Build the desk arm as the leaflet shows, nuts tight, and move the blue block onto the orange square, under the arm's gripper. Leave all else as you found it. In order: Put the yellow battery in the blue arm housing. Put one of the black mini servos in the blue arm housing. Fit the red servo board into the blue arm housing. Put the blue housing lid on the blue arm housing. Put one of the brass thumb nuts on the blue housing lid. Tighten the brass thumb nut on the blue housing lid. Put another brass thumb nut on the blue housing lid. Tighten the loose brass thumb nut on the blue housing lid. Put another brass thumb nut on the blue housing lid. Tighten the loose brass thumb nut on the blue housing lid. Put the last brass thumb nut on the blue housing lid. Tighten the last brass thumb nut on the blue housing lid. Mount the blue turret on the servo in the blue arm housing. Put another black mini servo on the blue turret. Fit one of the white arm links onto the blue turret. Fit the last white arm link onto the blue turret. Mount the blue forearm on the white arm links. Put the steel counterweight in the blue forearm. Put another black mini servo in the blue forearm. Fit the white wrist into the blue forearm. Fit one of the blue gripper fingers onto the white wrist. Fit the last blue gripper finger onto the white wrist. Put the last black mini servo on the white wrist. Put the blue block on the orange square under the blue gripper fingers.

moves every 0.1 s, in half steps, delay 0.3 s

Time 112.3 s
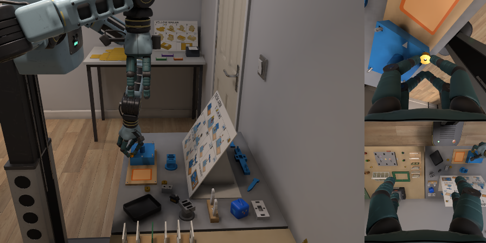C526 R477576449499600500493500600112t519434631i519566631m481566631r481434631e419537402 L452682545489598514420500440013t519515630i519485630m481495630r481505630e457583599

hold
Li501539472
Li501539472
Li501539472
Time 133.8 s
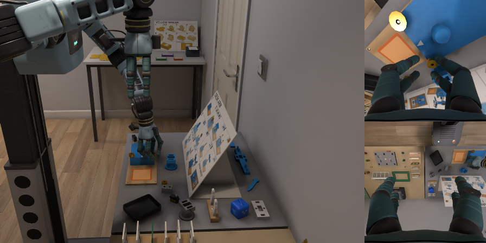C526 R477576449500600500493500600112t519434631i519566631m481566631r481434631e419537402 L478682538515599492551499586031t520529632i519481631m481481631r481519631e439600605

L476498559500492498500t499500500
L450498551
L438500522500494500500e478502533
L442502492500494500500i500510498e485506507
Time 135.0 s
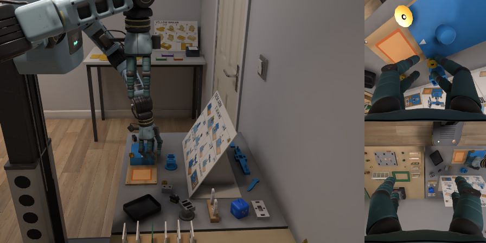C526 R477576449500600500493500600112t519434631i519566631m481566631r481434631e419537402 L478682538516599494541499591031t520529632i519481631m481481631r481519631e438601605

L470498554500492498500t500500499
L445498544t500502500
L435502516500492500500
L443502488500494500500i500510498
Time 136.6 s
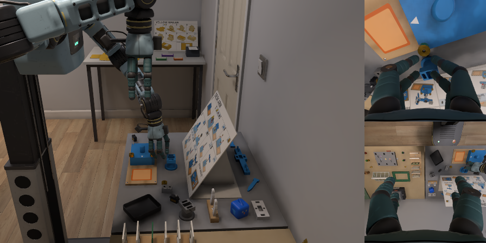C526 R478576448499600501493499600112t519434631i519566631m481566631r481434631e419537402 L484682543516599495528500596021t518517631i519480631m481481631r481519631e437601609

L480500465500494500500i500511498
L511500463500494500500i500504499
L527500480500492500500i500501500
L528500502500492500500i500499500
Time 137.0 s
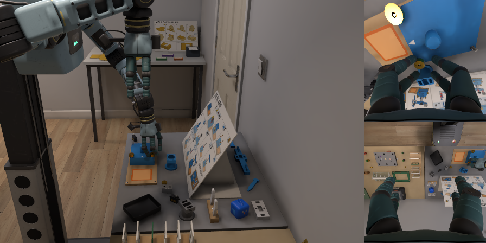C526 R477576449500600500493500600112t519434631i519566631m481566631r481434631e419537402 L475682545517598495524500597024t518520631i519479631m481481631r481519631e433602610

L517498509
Lt500498500
hold
L500500504
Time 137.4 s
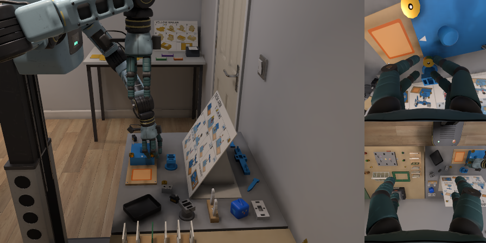C526 R477576448499600500493500600112t519434631i519566631m481566631r481434631e419537402 L479682541517599497520500598023t519521631i519482631m481481631r481519631e435602607

hold
hold
Lt500495500i500504500m500504500r500494500
hold
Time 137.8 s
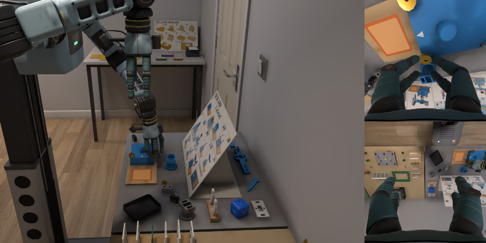C526 R477576449499600500493500600112t519434631i519566631m481566631r481434631e419537402 L480682542517598496520500598022t519519631i519481631m481481631r481519631e435602607

Lt500501500m500505500
Lt500502500i500499500m500505500r500494500
Lr500494500
Lm500505500r500494500
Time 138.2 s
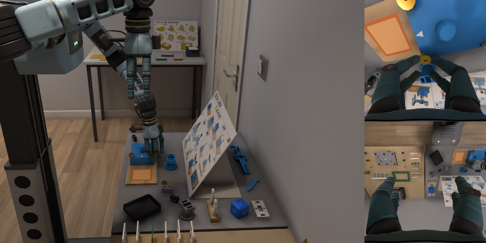C526 R477576449499600500493500600112t519434631i519566631m481566631r481434631e419537402 L480682542517598496520500598018t519517631i519483631m481483631r481516631e435602607

Lm500505500r500494500
Lr500495500
Lm500505500
Lm500505500
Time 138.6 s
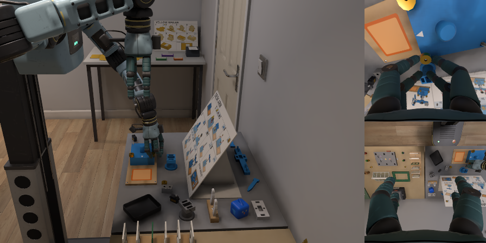C526 R477576448499600500493500600112t519434631i519566631m481566631r481434631e419537402 L480682542517598496520500598021t519519631i519482631m481489631r481509631e435602607

Lt500499500i500501500m500501500r500498499
Lt500488496i500517494m500516492r500482491
Lt500495500i500504500m500504499r500498499
Lt500497499i500503499m500506498r500494498
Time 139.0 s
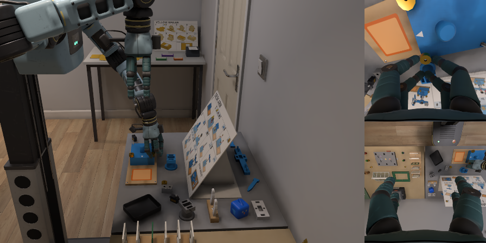C526 R477576448499600500493500600112t519434631i519566631m481566631r481434631e419537402 L480682542517598496520500598021t519519631i519482631m481492632r481506632e435602607

Lt500487494i500520491m500521488r500479487
Lt500476487i500534479m500534475r500465474
Lt500473485i500539473m500539468r500461467
Lm500538469
Li500538474
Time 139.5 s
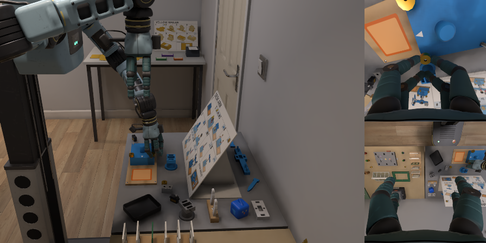C526 R477576449499600500493500600112t519434631i519566631m481566631r481434631e419537402 L480682542517598496520500598015t519516630i519485630m481494631r481504631e435602607

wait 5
L496498500500508500500
L496498498500524500500
L496498496500538500500
L494498494500548500500
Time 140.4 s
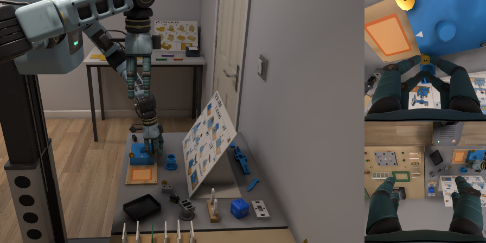C526 R477576449499600500493500600112t519434631i519566631m481566631r481434631e419537402 L480682542517598496520500598013t518515630i519485630m481494631r481503631e435602607

L494498494500550500500
L494498494500552500500e520484507
L492498493500552500500
L492498493500552500500
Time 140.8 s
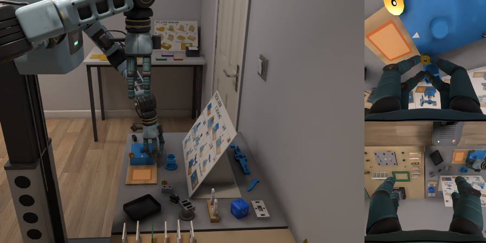C526 R477576449499600500493500600112t519434631i519566631m481566631r481434631e419537402 L480682541516598493541500591013t519515630i519485630m481494631r481503631e436601608

L492498495500552500500
L492498495500552500500
L492498495500552500500
L490498495500554500500
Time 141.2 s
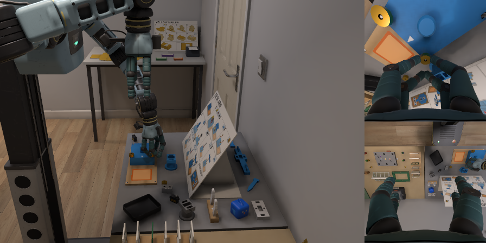C526 R477576449499600500493500600112t519434631i519566631m481566631r481434631e419537402 L479682540514598489565500576013t519515630i519485630m481494631r481503631e439599610

L490498495500554500500
L490498497500554500500
L490498497500552502500
L490498497500552502500
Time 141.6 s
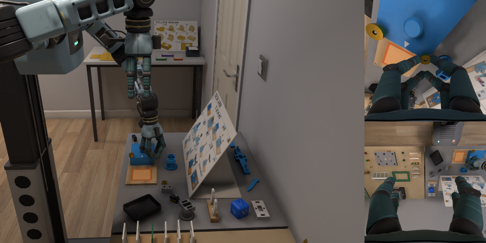C526 R477576449499600500493500600112t519434631i519566631m481566631r481434631e419537402 L478682540510598485584500555013t519515630i519486630m481494631r481503631e441597610

L490498497500552500500
L488498497500552500500
L488498499500554500500
L488498499500554500500e518484495
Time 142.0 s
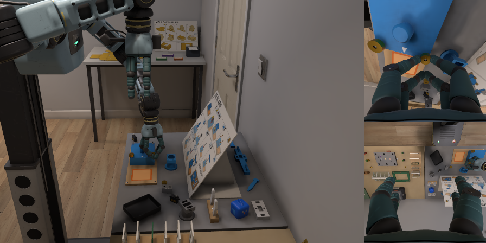C526 R477576449499600500493500600112t519434631i519566631m481566631r481434631e419537402 L477682539505598483596500529013t519515630i519486630m481494631r481503631e443595610

L488498499500554500500
L488498501500554500500
L490498501500548500500
L490498501500538500500
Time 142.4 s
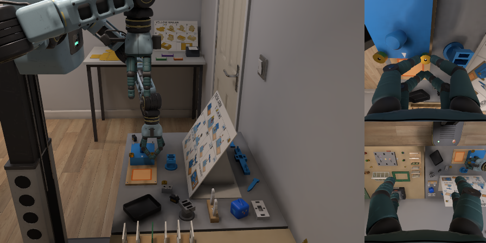C526 R478576449499600500493500600112t519434631i519566631m481566631r481434631e419537402 L476682539500598483600500501013t520515630i519486630m481494631r481503631e446593610

L492498501500528500500
L494498502500522500500
L498498502500500500500t498475487i501538473
hold
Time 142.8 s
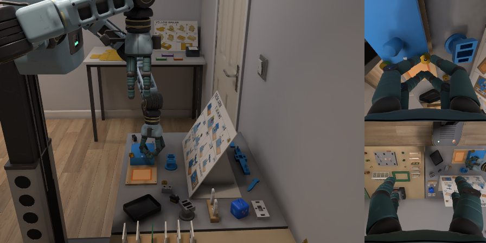C526 R477576449499600500493500600112t519434631i519566631m481566631r481434631e419538402 L475682539497598483598500481013t520515630i519485630m481494631r481503631e447592609

hold
hold
hold
Lt499476488i501537475m500536471r500464470
